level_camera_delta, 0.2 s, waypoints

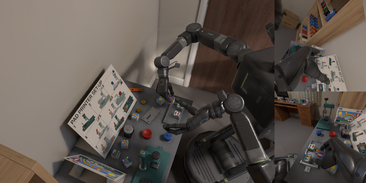R 171 1015 773, 47 85 -24, -46 0 -89, 16, tips 15 25 124, 15 68 125, 7 45 63, -10 42 56, -22 41 52. L 115 704 463, -83 23 51, 43 -32 84, 96, tips 15 12 123, 21 -106 124, 4 -106 125, -13 -107 122, -28 -104 102. Base. Camera 1903, -2 77 63, 100 3 0

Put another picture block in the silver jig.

R515508491500493500485t504536484i506463483m500500500r499502499l500501499 L500500500500500500500 B500499500
